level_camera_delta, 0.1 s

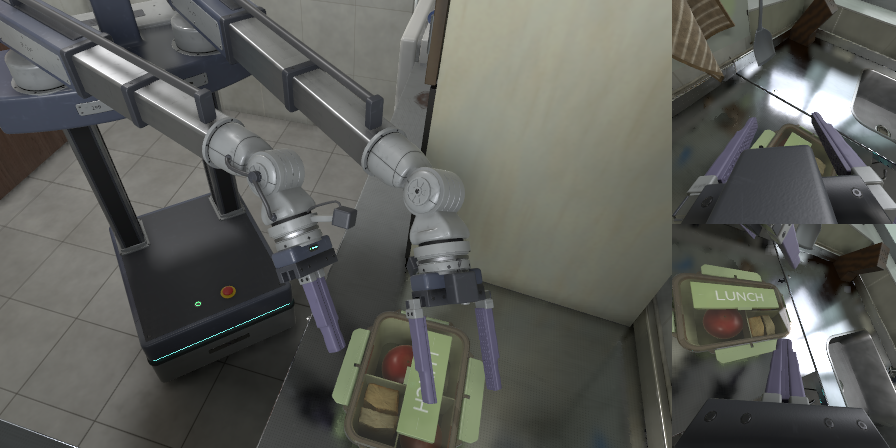R -5 581 337, 33 65 -68, -59 -43 -69, 0. L 148 562 266, 11 57 -81, -93 -22 -28, 80. Camera 731, 0 72 69, 100 1 0

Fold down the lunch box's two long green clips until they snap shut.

R500527500500500500501 L500527500500500500500
